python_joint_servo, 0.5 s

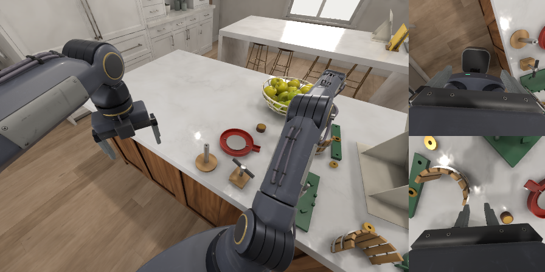R joints 42 41 -37 42 16 84 130, 351 -714 152, 0 0 -100, 28 96 0, 32. L joints -45 22 -2 78 -14 93 44, 378 9 339, 0 0 -100, 0 -100 0, 110. Torso joints 589. Base. Head -26 47. Camera 45 -37 682, 61 -30 -73, -44 -90 0
right.servo_j([0.730, 0.715, -0.648, 0.729, 0.281, 1.463, 2.267])
right.gripper.move(0.032)
left.servo_j([-0.784, 0.385, -0.040, 1.369, -0.240, 1.630, 0.760])
left.gripper.move(0.110)
torso.move(0.589)
base.move(0.000, 0.000, 0.000)
head.move(-0.451, 0.821)

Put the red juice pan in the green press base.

right.servo_j([0.815, 0.722, -0.641, 0.689, 0.302, 1.486, 2.214])
left.servo_j([-0.783, 0.385, -0.040, 1.368, -0.240, 1.630, 0.759])
